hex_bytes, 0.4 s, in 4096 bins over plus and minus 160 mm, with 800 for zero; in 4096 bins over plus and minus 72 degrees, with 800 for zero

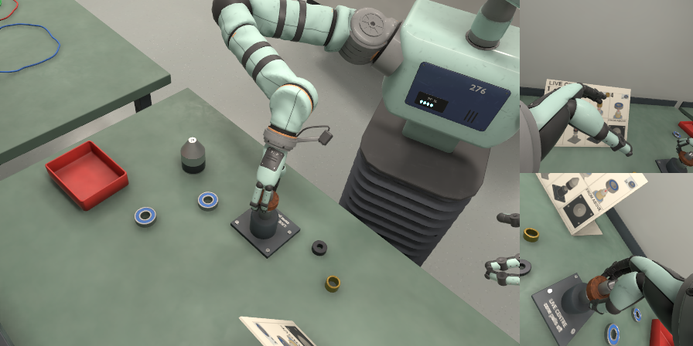R 73 687 534, 0 100 0, -46 0 -89, 40, tips 13 13 105, 20 65 105, 5 65 105. L 353 457 301, -74 55 39, 51 8 86, 81, tips 13 10 103, 18 -89 104, 3 -89 105. Base. Camera 806, 6 75 66, 100 -8 0

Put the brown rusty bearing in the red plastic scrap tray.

76482151B80080082BB12800800800800800800800800800800800800800800800000800800800800800800800800800800800800
